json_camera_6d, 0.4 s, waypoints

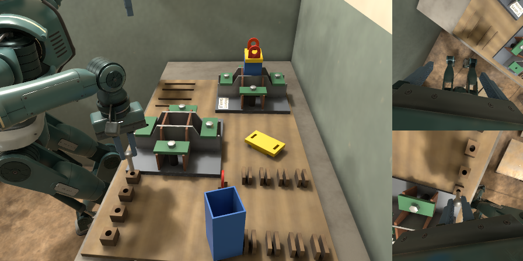R -168 54 677, 6 80 60, -92 29 -28, 18. L -236 -428 960, 5 80 60, 26 57 -78, 110. Base. Camera 549, -5 -80 -60
{"right": {"position": [-0.168, 0.054, 0.677], "rotation": [0.398, 0.533, -0.747, -0.915, 0.286, -0.284], "gripper": 0.018}, "left": {"position": [-0.236, -0.428, 0.960], "rotation": [0.963, -0.201, 0.181, 0.265, 0.569, -0.779], "gripper": 0.110}, "base": [0.000, 0.000, 0.000]}

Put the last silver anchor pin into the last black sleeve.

{"right": {"position": [-0.159, -0.053, 0.703], "rotation": [0.399, 0.533, -0.746, -0.915, 0.286, -0.285], "gripper": 0.000}, "left": {"position": [-0.236, -0.428, 0.960], "rotation": [0.963, -0.201, 0.181, 0.265, 0.569, -0.779], "gripper": 0.110}, "base": [0.000, 0.000, 0.000]}
